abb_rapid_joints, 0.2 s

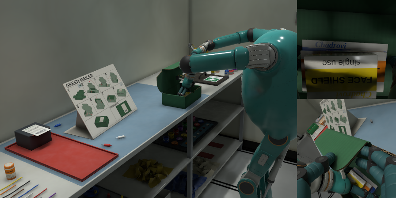R joints 72 68 -68 100 -39 21 -113, 554 -79 220, 38 86 -34, 65 -51 -56, 34, tips 0 -27 146, 12 25 147, -12 23 146. L joints 86 27 -83 84 -115 73 -10, 514 -1 14, 28 0 -96, 1 -100 0, 126, tips 0 80 142, 12 -79 143, -12 -84 141. Torso joints 480. Base. Camera -338 1690 709, 52 -78 -34, -84 -54 -4
T_ROB_R: MoveAbsJ [72.0,68.0,-67.6,100.2,-39.4,20.9,-112.8], vmax, fine, tool0;
T_ROB_R: g_MoveTo 33.8;
T_ROB_R: Set_thumb [0.0,-27.2,145.9];
T_ROB_R: Set_index [11.5,24.6,146.6];
T_ROB_R: Set_middle [-11.5,22.8,145.7];
T_ROB_L: MoveAbsJ [85.8,27.4,-83.0,84.1,-114.7,73.4,-10.4], vmax, fine, tool0;
T_ROB_L: g_MoveTo 126.1;
T_ROB_L: Set_thumb [0.0,80.2,142.3];
T_ROB_L: Set_index [11.5,-78.6,143.3];
T_ROB_L: Set_middle [-11.5,-83.8,140.7];
Set_torso [480.4];
Set_base [0.0,0.0,0.0];

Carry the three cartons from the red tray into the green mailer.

T_ROB_R: MoveAbsJ [71.7,67.8,-67.5,100.0,-38.1,20.5,-119.1], vmax, fine, tool0;
T_ROB_R: g_MoveTo 16.9;
T_ROB_R: Set_thumb [0.0,-22.6,144.9];
T_ROB_R: Set_index [11.5,20.6,145.9];
T_ROB_R: Set_middle [-11.5,21.1,145.7];
T_ROB_L: MoveAbsJ [85.3,27.9,-83.0,84.5,-115.0,72.5,-10.4], vmax, fine, tool0;
T_ROB_L: Set_thumb [0.0,80.5,142.2];
T_ROB_L: Set_index [11.5,-79.5,142.6];
T_ROB_L: Set_middle [-11.5,-79.4,142.7];
Set_torso [479.5];
Set_base [0.0,0.2,0.0];
